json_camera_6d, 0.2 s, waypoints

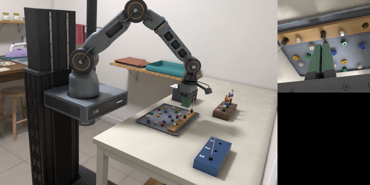R 223 55 1111, -8 94 32, -54 22 -81, 1. Base. Camera 477, 8 -94 -32
{"arm": {"position": [0.223, 0.055, 1.111], "rotation": [0.834, 0.241, -0.496, -0.545, 0.223, -0.808], "gripper": 0.001}, "base": [0.000, 0.000, 0.000]}

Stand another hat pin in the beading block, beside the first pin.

{"arm": {"position": [0.223, 0.050, 1.110], "rotation": [0.834, 0.240, -0.496, -0.545, 0.224, -0.808], "gripper": 0.000}, "base": [0.000, 0.000, 0.000]}
